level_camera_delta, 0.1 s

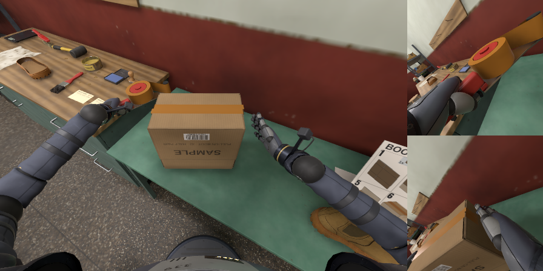R 136 443 361, -91 22 34, 38 19 90, 29, tips 55 104 75, 27 143 97, 5 153 102, -18 144 97, -40 124 84. L -352 520 522, 4 95 30, 31 27 -91, 0, tips 39 -71 101, 19 -31 84, 5 -31 76, -10 -43 79, -18 -28 73. Base. Head 0 52. Camera 1462, 0 79 62, 100 0 0

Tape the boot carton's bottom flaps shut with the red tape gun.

R491515504495498511499t500500500i500500499m500500500r500500500l500500500 L496551472481485490500t498485486i500501499m500501495r499499498l501501494 B500500500 E500499
